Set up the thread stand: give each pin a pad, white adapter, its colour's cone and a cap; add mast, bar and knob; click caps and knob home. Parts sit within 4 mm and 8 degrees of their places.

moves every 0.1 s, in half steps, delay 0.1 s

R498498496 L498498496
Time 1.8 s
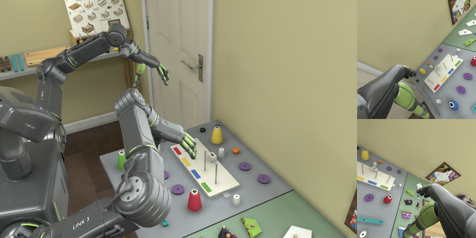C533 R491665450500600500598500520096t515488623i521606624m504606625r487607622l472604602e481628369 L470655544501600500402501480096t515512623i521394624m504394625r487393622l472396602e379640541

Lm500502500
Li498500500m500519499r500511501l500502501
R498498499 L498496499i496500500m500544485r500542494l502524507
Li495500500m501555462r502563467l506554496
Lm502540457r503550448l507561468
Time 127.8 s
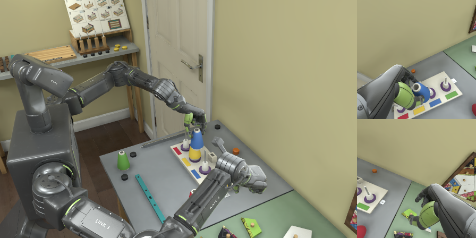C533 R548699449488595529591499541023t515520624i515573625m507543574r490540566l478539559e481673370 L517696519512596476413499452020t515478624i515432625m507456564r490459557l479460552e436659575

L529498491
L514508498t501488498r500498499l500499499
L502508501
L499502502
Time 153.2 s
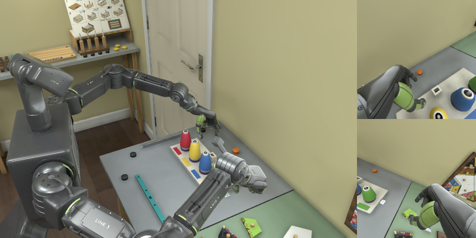C533 R548698449488595529591499541023t515520624i515573625m507543574r490540566l478539559e481672370 L527720550510595469405500469033t515487624i515420625m506456574r490460566l478461560e426666584

L490534603512484504500
L490534603514484505500e494506505
L489534602513484506500
L489530598511484505500
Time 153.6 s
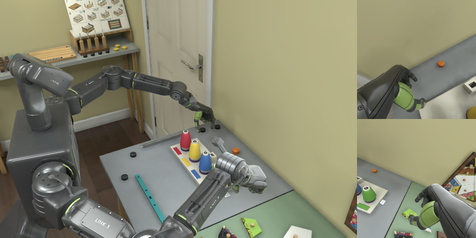C533 R548699449488595528591499541023t515520624i515573625m507543574r490540566l478539559e481673370 L525728573509597479410500457033t515487624i515420625m506456574r490460566l478461560e423668586

L492530580509488504500
L494528560508490503500
L497526535506494502500
L497520518
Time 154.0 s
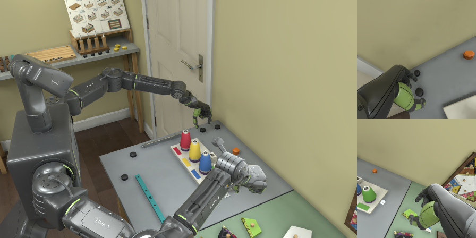C533 R548699449488595528591499541023t515520624i515573625m507543574r490540566l478539559e481673370 L524735591507599486414499449033t515487624i515420625m506456574r490460566l478461560e423671586

L497510505
hold
L498498499500498500500
hold
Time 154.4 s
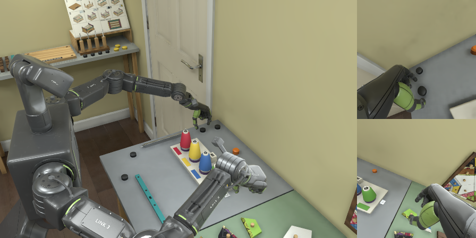C533 R548699449488595528591499541023t515520624i515573625m507543574r490540566l478539559e481673370 L524738594507599488414500448033t515487624i515420625m506456574r490460566l478461560e423673585

hold
hold
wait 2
L501496496
hold
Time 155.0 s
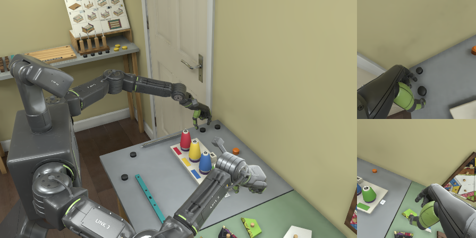C533 R548699449488595528591499541023t515520624i515573625m507543574r490540566l478539559e481673370 L524738594507599488415500448033t515487624i515420625m506456574r490460566l478461560e424673585

hold
hold
L498500499t500495500i500505500
L500504497
L500508497t500495500i500505500
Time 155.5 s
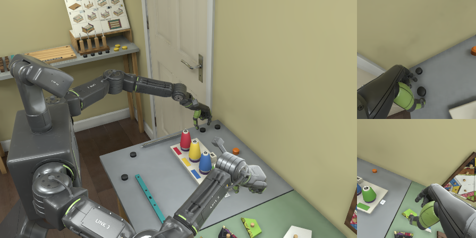C533 R548699449488595528591499541023t515520624i515573625m507543574r490540566l478539559e481673370 L524739593507599488415500448030t515484625i515423625m506456574r490460566l478461560e424673585

L500508497t500496499i500504499l500500499
L498508499t500499500i500501500l501500500
L498508499
L498508499
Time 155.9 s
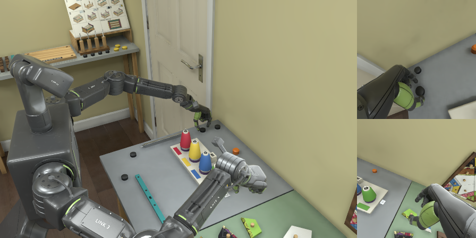C533 R548699449488595528591499541023t515520624i515573625m507543574r490540566l478539559e481673370 L524741593507599488415500448024t515480624i515426625m506456574r490460566l479461560e425674585

L498506499
L497506500
L497508500
L498508499e503496495
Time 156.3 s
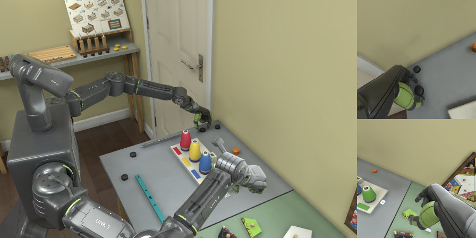C533 R548699449488595528591499541023t515520624i515573625m507543574r490540566l478539559e481673370 L524743593507599488415500448025t515481624i515425625m506456574r490460566l479461560e425675584

L498506499e503496495
L498498499e504506498
hold
hold
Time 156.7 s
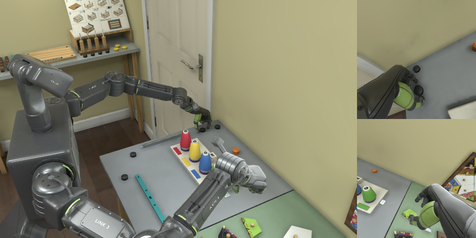C533 R548699449488595528591499541023t515520624i515573625m507543574r490540566l478539559e481673370 L525744593507599488415500447025t515481624i515426625m506456574r490460566l479461560e425675584

hold
L497498498
hold
L497498498t500492500i500509500
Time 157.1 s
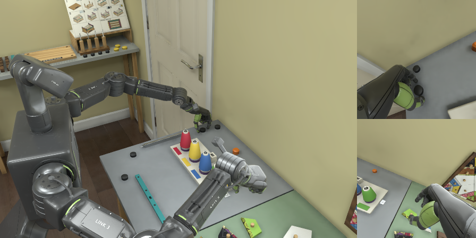C533 R548699449488595528591499541023t515520624i515573625m507543574r490540566l478539559e481673370 L525744593507599488415500448025t515481624i515425625m506456574r490460566l479461560e425675584

L495498497t500488500i500513500
L493498495t500488500i501513500
Lt500496500i501507500
Lt501498499i501505498
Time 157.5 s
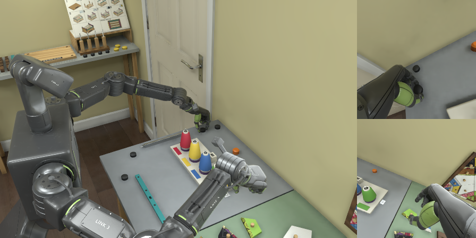C533 R548699449488595528591499541023t515520624i515573625m507543574r490540566l478539559e481673370 L524743592507599488415500448012t515473625i515434626m506456574r490460566l479461560e425675584

Lt501493498i501509497m500500497r500500497l500500498
Li501508497l500500497
Lt501490498i501508498m500500497r500500497
L498494499t501491498m500500497r500500497l501500497
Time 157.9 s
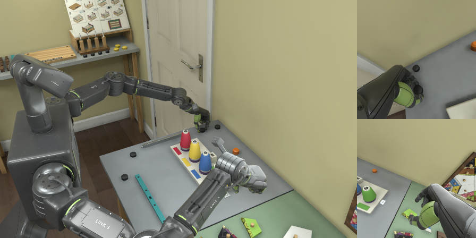C533 R548699449488595528591499541023t515520624i515573625m507543574r490540566l478539559e481673370 L524743592507599488415500448012t515474625i515436625m506456571r490460563l479461557e425675585

L497478498m500500497r500500497
L493460493
L482440473m500500497r500499497l500499498
L471430450
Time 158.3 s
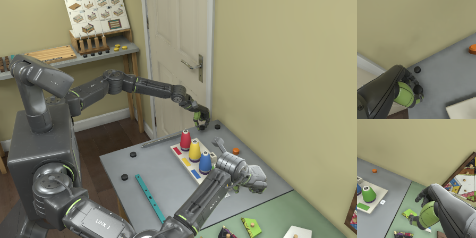C533 R548699449488595528591499541023t515520624i515573625m507543574r490540566l478539559e481673370 L522736590507599488415500448012t515473625i515436625m507456568r490460560l479461555e422672586

L461428433m500500497l500499498
L457432423
L455434419r499499499l500499499
L455436419e480470508
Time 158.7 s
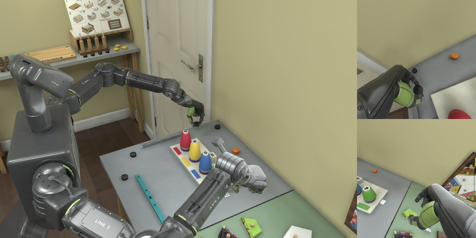C533 R547699449488595528591499541023t515520624i515573625m507543574r490540566l478539559e481673370 L515723577508599488415501447012t515473625i515436625m507456565r490459558l479460553e416666589

L453438418e488470504
L455442422e492472501
L461458433e498482499
L470474449e502484497
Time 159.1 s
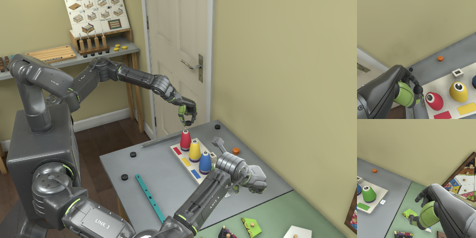C533 R548699449488595528591499541023t515520624i515573625m507543574r490540566l478539559e481673370 L506711560508599489415501447012t515473625i515436625m507456565r490459558l478459552e412660591

L482496470e504496498
L490508486
L496508495
hold
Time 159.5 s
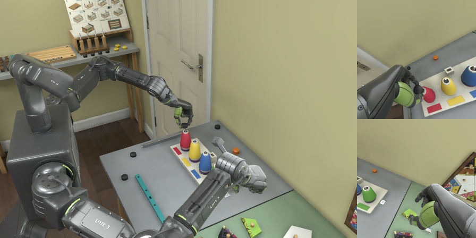C533 R548699449488595528591499541023t515520624i515573625m507543574r490540566l478539559e481673370 L503710555508599488415500447012t515473625i515436625m507456565r490459558l478459552e412659591

L498498499
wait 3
L502500501
L506504502
L504508501
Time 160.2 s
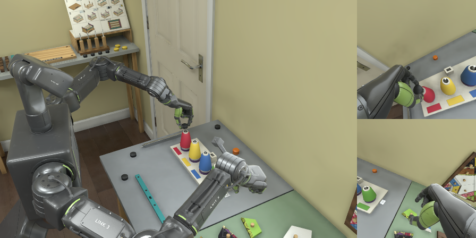C533 R548699449488595528591499541023t515520624i515573625m507543574r490540566l478539559e481673370 L503711555508599488415500447012t515473625i515435625m507456565r490459558l478459552e413659591

L502508501
L499508502
L497508500
L496508499
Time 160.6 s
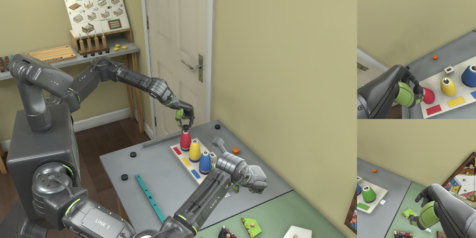C533 R548699449488595528591499541023t515520624i515573625m507543574r490540566l478539559e481673370 L504713555508599488415500448012t515473625i515436625m507456565r490459558l478459552e413660590

L497512500
L499514502
L500510500
L497506500
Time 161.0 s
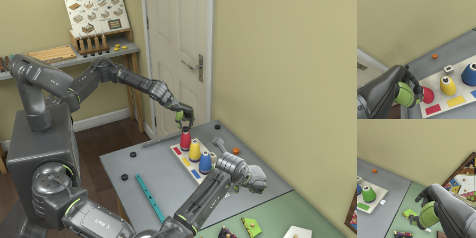C533 R548699449488595528591499541023t515520624i515573625m507543574r490540566l478539559e481673370 L504715555508599488415500448012t515473625i515436625m507456565r490459558l478459552e413661590

L497498500
hold
hold
hold
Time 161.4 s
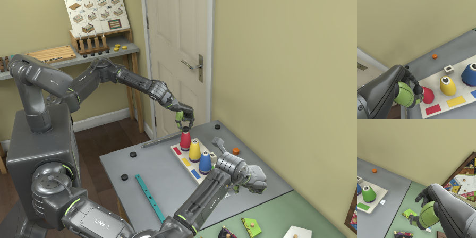C533 R548699449488595528591499541023t515520624i515573625m507543574r490540566l478539559e481673370 L504715555508599488415500447012t515473625i515436625m507456565r490459558l478459552e413661590

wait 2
Lt501493499i501506499r500499499
Lt500497500i500502500r500499500
Lt500501500i500499500r500501500
Lt500503500i500497500r500501500
Lt500505500i500495500
Lt500508500i500491500m500501503r500500503l500501502
L498496499500502500500t500505500m500500506r500500504l500500503
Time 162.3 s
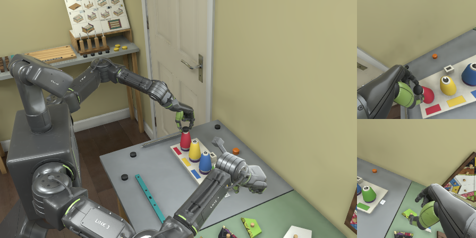C533 R548699449488595528591499541023t515520624i515573625m507543574r490540566l478539559e481673370 L504715555508599488415500447017t515476625i515432626m507456565r490459558l478459552e413661590

Lm500500506l500501503
Li500499500m500500505r500500502l500500503
Lm500500503r500500502
Lt500499500m500500502r500500502l500500502
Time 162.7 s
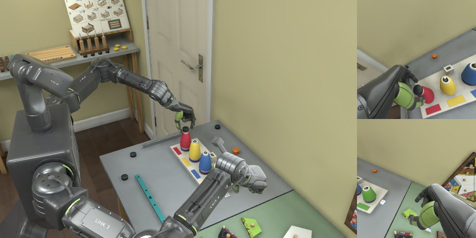C533 R548699449488595528591499541023t515520624i515573625m507543574r490540566l478539559e481673370 L504715555507599488415500448025t515481625i515425626m507457572r490459562l478460556e413661590

Lr500500502
Lr500500502
L497490500m500500501r500500502l501500501
L496478499
L488466504500504500500
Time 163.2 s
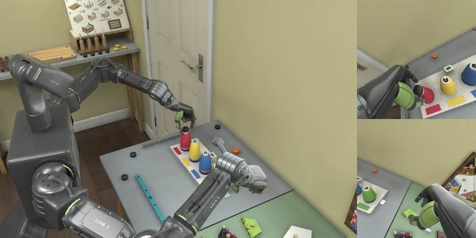C533 R548699449488595528591499541023t515520624i515573625m507543574r490540566l478539559e481673370 L504714555507599488414500448024t515481625i515425626m507457574r490459565l478460558e413661590

L474464509498510499500l500501501
L443486521495522497500r500501501
L416514531492530497500
L403534537492534497500
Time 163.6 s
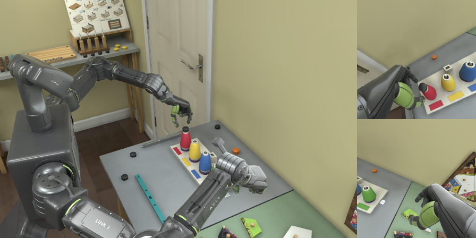C533 R548699449488595529591499541023t515520624i515573625m507543574r490540566l478539559e481673370 L495710558507599485409500458024t515481625i515425626m507457574r490460566l478461559e398662595

L402540531492536497500
L401544515491536499500
L402544499491534499500
L405544482491534499500
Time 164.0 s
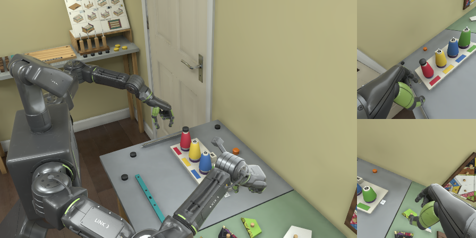C533 R547699449488595528591499541023t515520624i515573625m507543574r490540566l478539559e481673370 L477718563504598479402500480024t515481625i515425626m507457574r490460566l478461559e379667597

L406544467493536500500
L411544456492536501500
L417540451492534501500
L432538457493528500500
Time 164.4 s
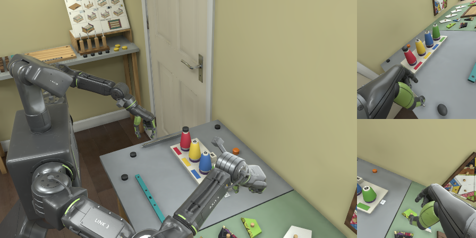C533 R547699449488595528591499541023t515520624i515573625m507543574r490540566l478539559e481673370 L457728557498596473400500506024t515481625i515425626m507457574r490460566l478461559e361669594

L450534467494522501500
L469528481496514502500
L484522491499508502500
L493512495
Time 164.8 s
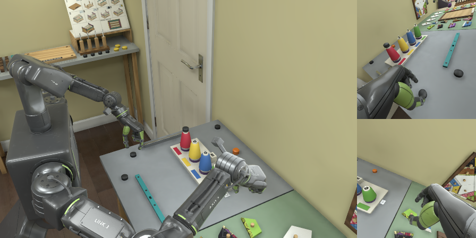C533 R547699449488595528591499541023t515520624i515573625m507543574r490540566l478539559e481673370 L445735550493595470402499522024t515481625i515425626m507457574r490460566l478461559e355669592

L497504498
hold
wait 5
L500498500
hold
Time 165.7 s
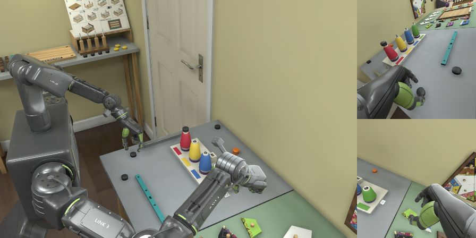C533 R548699449488595528591499541023t515520624i515573625m507543574r490540566l478539559e481673370 L444737550492595470403499524024t515481625i515425626m507457574r490460566l478461559e356669592

hold
hold
L498500499
L496504499
L496508499
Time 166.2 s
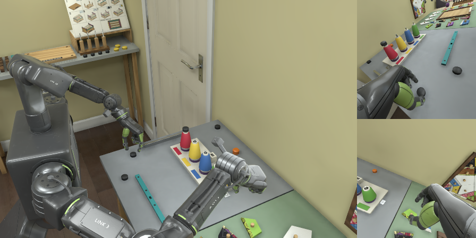C533 R548699449488595528591499541023t515520624i515573625m507543574r490540566l478539559e481673370 L444738550492595470403499524024t515481625i515425626m507457574r490460566l478461559e356669592

L497510500
L498510499
L498510499
L498510499
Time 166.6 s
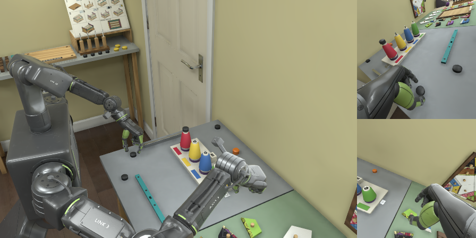C533 R548699449488595528591499541023t515520624i515573625m507543574r490540566l478539559e481673370 L444740550492595470403499524024t515481625i515425626m507457574r490460566l478461559e356669593

L498508499501500498500
L498508499
L498508499
L500508500
